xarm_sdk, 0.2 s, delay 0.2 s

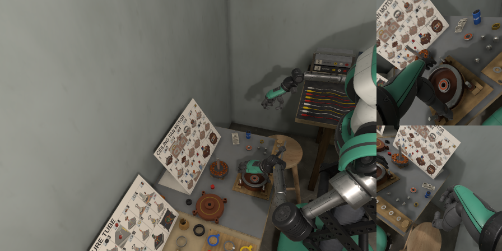R 397 -321 190, -3 16 -99, 98 18 0, 17, tips 17 24 107, 17 69 108, 6 44 75, -10 40 66, -21 39 60. L 403 13 48, 0 -4 -100, -96 26 -1, 96, tips 15 28 114, 22 -120 115, 4 -121 117, -12 -118 116, -28 -114 95. Base. Camera 238 836 1235, 37 -62 -70, -91 -39 -13
right.set_servo_cartesian([397.2, -320.5, 189.6, -180.0, -9.3, 100.1])
right.set_gripper_position(148)
right.move_thumb(16.5, 24.5, 106.8)
right.move_index(17.2, 68.9, 107.7)
right.move_middle(6.4, 43.6, 74.6)
right.move_ring(-9.8, 40.2, 66.2)
right.move_little(-21.5, 39.0, 59.9)
left.set_servo_cartesian([402.9, 13.1, 47.8, -179.3, -2.0, -105.2])
left.set_gripper_position(850)
left.move_thumb(14.5, 28.3, 113.8)
left.move_index(21.8, -120.4, 115.1)
left.move_middle(4.2, -121.0, 117.0)
left.move_ring(-12.3, -117.8, 115.6)
left.move_little(-28.2, -113.8, 95.2)
base.move(0.0, 0.0, 0.0)

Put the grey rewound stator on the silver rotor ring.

right.set_servo_cartesian([397.1, -320.5, 189.7, -180.0, -9.3, 100.1])
right.set_gripper_position(149)
right.move_thumb(16.7, 24.4, 107.1)
right.move_index(16.8, 68.8, 107.7)
right.move_middle(6.3, 43.6, 74.7)
right.move_ring(-10.1, 40.3, 65.5)
right.move_little(-21.4, 39.2, 59.4)
left.set_servo_cartesian([423.6, 21.8, 85.0, -177.2, -7.8, -106.0])
left.move_thumb(14.2, 29.2, 113.4)
left.move_index(21.3, -122.1, 114.1)
left.move_middle(4.2, -122.8, 115.3)
left.move_ring(-12.3, -123.5, 111.2)
left.move_little(-28.2, -118.9, 90.7)
